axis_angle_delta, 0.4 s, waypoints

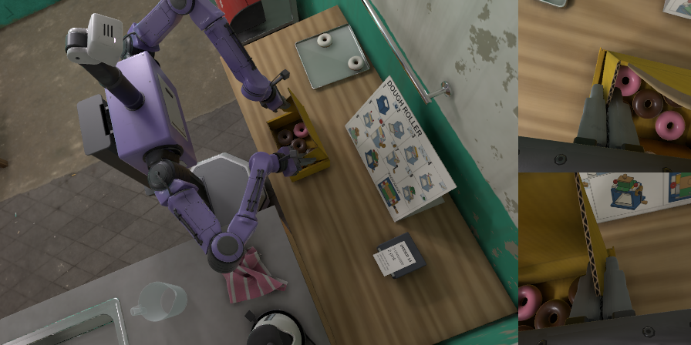R 504 -257 139, 81 2 -59, 1 -100 -1, 7. L 491 -37 178, 39 3 -92, 9 -100 1, 6. Base. Camera 406 -706 1410, -7 35 -94, 93 -31 -18

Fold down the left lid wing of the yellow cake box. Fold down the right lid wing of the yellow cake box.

right position: -1.4 0.1 -2.1; rotation: 0.10 -0.99 -0.06 15.6; gripper: 0.0
left position: -2.5 -0.4 -2.4; rotation: 0.04 -1.00 0.05 16.0; gripper: 0.0
base: 0.0 0.0 0.0
